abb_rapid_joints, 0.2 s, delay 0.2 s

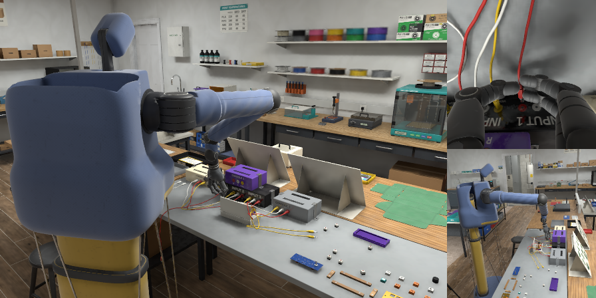R joints 89 33 -123 99 -58 -19 101, 766 -232 30, 18 -12 -98, 60 80 1, 2, tips 0 -15 159, 15 6 160, -15 13 160. Torso joints 908. Base. Camera -1071 -642 890, 93 19 -30, 20 -98 -1
MoveAbsJ [88.6,33.0,-123.0,98.8,-58.4,-18.6,101.4], vmax, fine, tool0;
g_MoveTo 1.7;
Set_thumb [0.0,-14.8,158.8];
Set_index [15.2,5.8,160.4];
Set_middle [-15.2,13.1,160.4];
Set_torso [907.8];
Set_base [0.0,0.0,0.0];

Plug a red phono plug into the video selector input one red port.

g_MoveTo 0.0;
Set_thumb [0.0,-12.3,157.7];
Set_index [15.2,3.8,159.1];
Set_middle [-15.2,10.5,158.9];
